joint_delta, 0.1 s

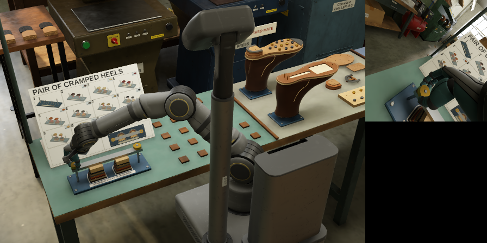R joints -42 43 22 77 -57 45 76, 426 451 93, 0 1 -100, 97 25 0, 20, tips 8 24 103, 21 54 105, 3 59 105. Torso joints 522. Base. Camera -814 614 1133, 73 -34 -59, -43 -90 -2

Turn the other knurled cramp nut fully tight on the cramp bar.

R501497497502501508502485t510514496i497489496m500491497 B500500500
